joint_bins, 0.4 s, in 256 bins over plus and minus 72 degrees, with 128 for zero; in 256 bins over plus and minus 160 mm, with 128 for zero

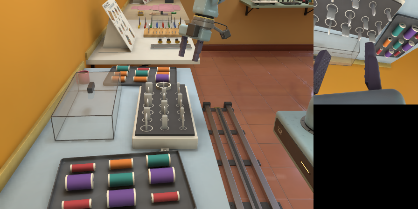R joints 28 14 0 123 11 45 -93, 442 -150 241, 21 16 -97, -59 81 0, 55. Torso joints 522. Base. Camera 547 761 514, 1 -90 -43, -100 -1 0

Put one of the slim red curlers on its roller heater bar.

111 136 130 121 131 117 157 94 128 128 128 128
